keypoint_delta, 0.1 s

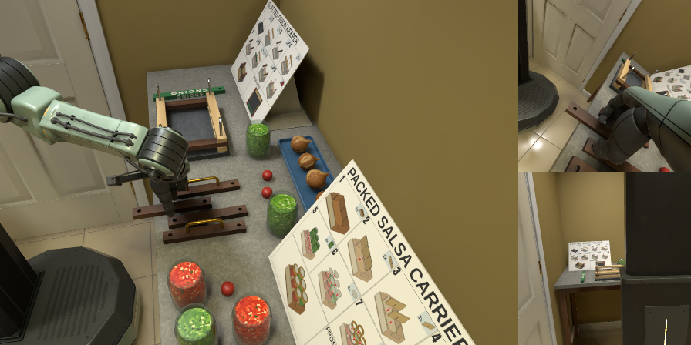R -198 655 597, 2 100 -7, -22 7 97, 35, tips 19 29 148, 31 83 150, 8 83 150, -14 48 80. Base. Camera 711, 1 68 73, 100 -2 0

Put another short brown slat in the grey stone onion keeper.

R495492506494503523500497497t501512498i499494499m500494498r500500498 B500500500
